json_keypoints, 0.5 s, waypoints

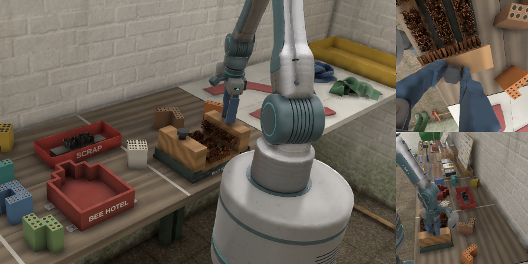R 415 -191 122, 2 0 -100, 85 -53 1, 34. Base. Camera -560 900 843, 62 -62 -48, -66 -75 11
{"arm": {"points": [413.0, -191.6, 242.2, 392.1, -176.7, 121.9, 438.0, -205.6, 122.6]}, "base": [0.0, 0.0, 0.000]}

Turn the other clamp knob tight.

{"arm": {"points": [396.3, -201.7, 242.2, 399.7, -178.7, 122.4, 392.0, -223.1, 122.1]}, "base": [0.1, -0.2, 0.000]}
